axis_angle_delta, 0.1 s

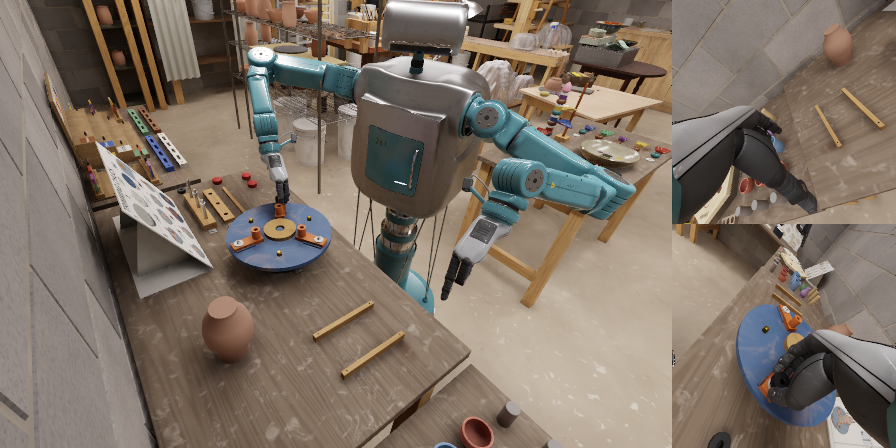R 435 -198 118, 0 -1 -100, 50 86 -1, 22, tips 14 27 124, 24 61 125, 6 65 126. L 474 388 211, -1 -1 -100, -100 -1 1, 72, tips 15 12 123, 16 -106 124, 6 -44 74. Base. Camera 1003 504 706, -61 -51 -61, -66 75 3

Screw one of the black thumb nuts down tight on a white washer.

right position: -0.1 -0.1 -0.1; rotation: 0.00 0.00 -1.00 16.2; gripper: 0.6; thumb: 0.2 0.8 -0.2; index: -0.1 -0.7 -0.2; middle: 0.0 -0.8 -0.3
left position: 0.0 -0.1 0.1; rotation: 0.81 -0.59 0.03 0.1; gripper: 7.2; thumb: 0.0 -0.1 0.1; index: 0.0 0.1 0.0; middle: 0.0 0.0 0.1
base: 0.0 0.0 0.0
